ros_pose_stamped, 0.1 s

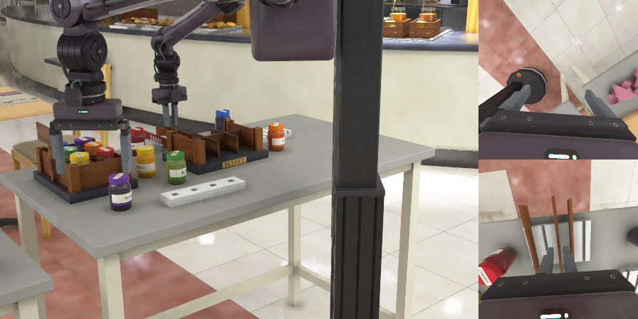R 459 -596 76, 0 1 -100, -76 -66 0, 18. L 402 421 244, 0 0 -100, 100 -2 0, 110. Base. Camera 45 1484 586, 8 -95 -29, -100 -8 -2
right_pose: {position: {x: 0.4594, y: -0.5964, z: 0.0761}, orientation: {x: -0.910, y: 0.415, z: 0.002, w: 0.003}}
right_gripper: {position: 0.0178}
left_pose: {position: {x: 0.4016, y: 0.4214, z: 0.2440}, orientation: {x: -0.714, y: -0.700, z: 0.001, w: 0.001}}
left_gripper: {position: 0.1100}
base: {forward: 0.0000, left: 0.0000, turn_left: 0.000}

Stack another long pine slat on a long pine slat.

right_pose: {position: {x: 0.4601, y: -0.5989, z: 0.0680}, orientation: {x: -0.913, y: 0.407, z: -0.001, w: 0.002}}
left_pose: {position: {x: 0.4009, y: 0.4215, z: 0.2442}, orientation: {x: -0.714, y: -0.700, z: 0.001, w: 0.000}}
base: {forward: 0.0000, left: 0.0000, turn_left: -0.001}
